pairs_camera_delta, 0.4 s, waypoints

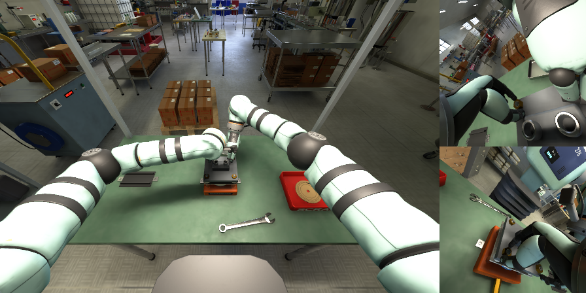R 55 46 611, -1 69 72, -31 69 -66, 12, tips 13 22 104, 13 56 105, 6 37 61. L -50 45 613, 1 68 73, 40 67 -63, 12, tips 13 -22 104, 13 -57 105, 6 -36 62. Base. Head 0 42. Camera 597, 0 -69 -73

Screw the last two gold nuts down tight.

R: position x=+1 y=-1 z=+0 rotation rx=+0.4 ry=+0.2 rz=-0.7 grip=+1 thumb thumb_x=+0 thumb_y=+0 thumb_z=+0 index index_x=+0 index_y=+0 index_z=+0 middle middle_x=-1 middle_y=+0 middle_z=+1 | L: position x=+0 y=+1 z=+0 rotation rx=-0.3 ry=-0.6 rz=-0.1 grip=+1 thumb thumb_x=+0 thumb_y=+0 thumb_z=+0 index index_x=+0 index_y=+0 index_z=+0 middle middle_x=+0 middle_y=+0 middle_z=+0 | base forward=+0 left=+0 turn_left=+0.0
